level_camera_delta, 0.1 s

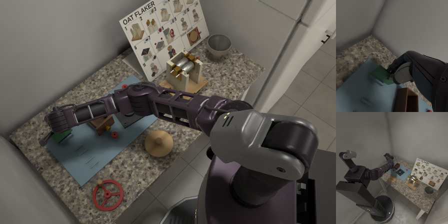R -402 901 443, 0 100 0, -72 0 69, 0, tips 12 32 104, 20 44 105, 5 45 105, -8 34 49, -18 34 44. Base. Camera 1001, 0 87 50, 100 0 0

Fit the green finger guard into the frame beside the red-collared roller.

R500480500500500500499t501513496i498492497m499494497r500500499l500500500 B500500500
